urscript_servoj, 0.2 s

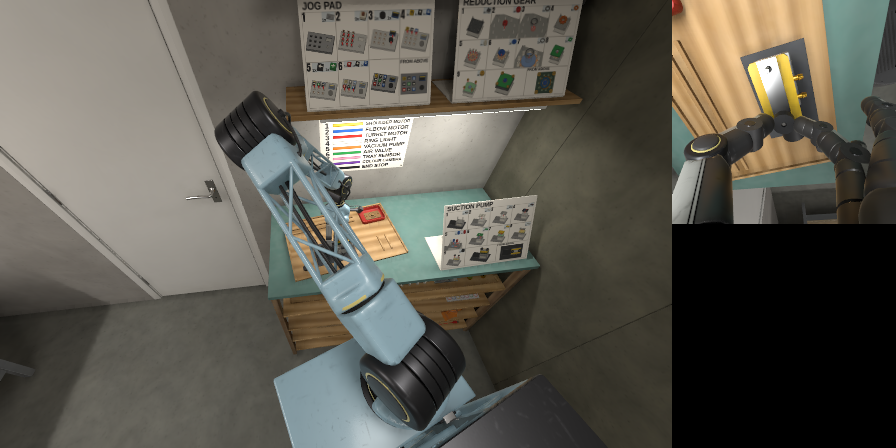R joints -17 57 -41 109 61 40 145, 664 -154 1031, 0 0 -100, -89 46 0, 21, tips 0 -23 175, 30 95 176, 0 21 177, -30 97 176. Torso joints 767. Camera 10 169 1916, 59 -29 -75, -44 -90 0
servoj([-0.2993, 0.9980, -0.7201, 1.8959, 1.0586, 0.6913, 2.5394])
rq_move(220)
set_thumb([0.000, -0.023, 0.175])
set_index([0.030, 0.095, 0.176])
set_middle([0.000, 0.021, 0.177])
set_ring([-0.030, 0.097, 0.176])
set_torso([0.767])

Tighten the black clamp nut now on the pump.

servoj([-0.2945, 0.9950, -0.7132, 1.8953, 1.0512, 0.6865, 2.5078])
rq_move(218)
set_thumb([0.000, -0.024, 0.175])
set_middle([0.000, 0.022, 0.177])
set_ring([-0.030, 0.096, 0.176])
